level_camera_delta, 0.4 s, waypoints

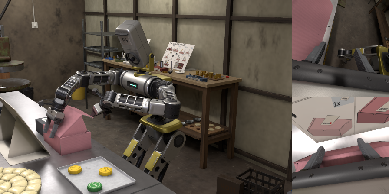R -488 619 1665, -34 91 -23, -57 0 82, 85. L -242 541 1756, -36 56 75, 80 -22 55, 74. Base. Camera 703, 0 25 97, 100 0 0

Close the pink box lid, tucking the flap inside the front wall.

R500501500500500500501 L483531488491500514501 B500500500
